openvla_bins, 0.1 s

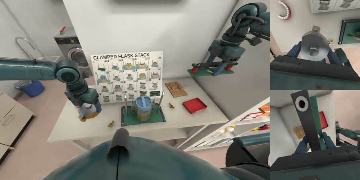R 371 -98 452, 1 70 72, 11 71 -69, 52. L -213 87 446, 0 70 71, 98 14 -14, 81. Base. Head -7 46. Camera 501, 0 -70 -72

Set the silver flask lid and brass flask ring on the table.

128 128 128 128 128 128 92 124 141 141 128 117 117 162 128 128 128 128 128
